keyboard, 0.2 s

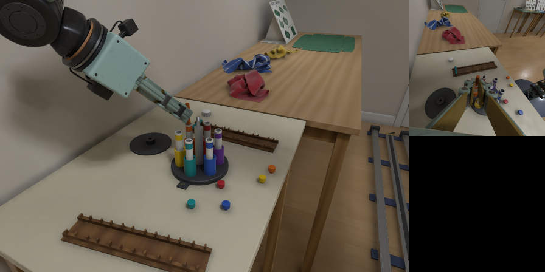R -62 266 570, 56 71 44, 62 0 -79, 9. Camera 407, -1 50 86, 100 2 0

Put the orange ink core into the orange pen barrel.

> f4 x9
